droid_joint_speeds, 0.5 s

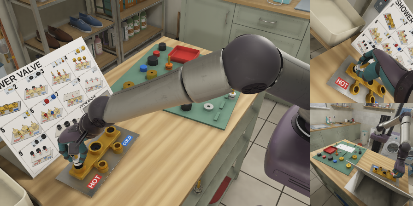R joints -59 61 -35 72 29 21 10, 606 406 936, 0 0 -100, 97 26 0, 17, tips 15 31 124, 24 62 125, 6 64 125, -10 43 56, -22 42 51. Torso joints 743. Base. Camera 115 682 1577, 45 -62 -64, -81 -59 0

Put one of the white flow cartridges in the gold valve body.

[0.01, 0.06, 0.03, -0.01, 0.01, -0.05, 0.01, 0.97, -0.002, -0.001, 0.000, 0.000, 0.000, 0.000, 0.000, 0.000, 0.000, 0.000, 0.000, 0.000, 0.000, 0.000, 0.000, 0.000, 0.000, 0.000, 0.000]
